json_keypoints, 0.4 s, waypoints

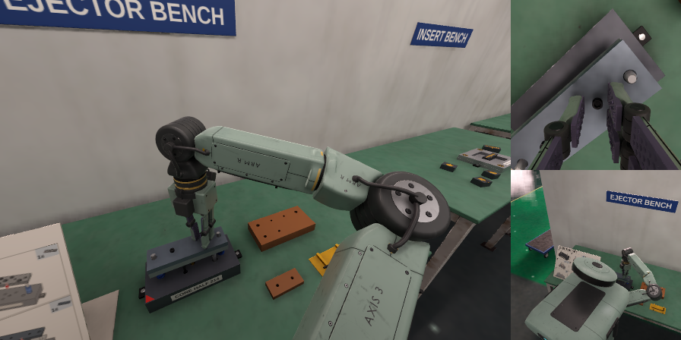R 598 12 127, 0 0 -100, -54 -84 0, 21. Base. Camera 243 -25 496, 84 -24 -49, -27 -96 0
{"arm": {"points": [598.1, 11.1, 247.4, 608.7, 29.0, 127.5, 586.7, -5.6, 127.4]}, "base": [0.0, 0.0, 0.000]}

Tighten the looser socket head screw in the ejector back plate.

{"arm": {"points": [596.1, 19.5, 258.0, 589.2, 38.9, 138.1, 601.7, 0.5, 137.9]}, "base": [0.1, 0.1, 0.000]}
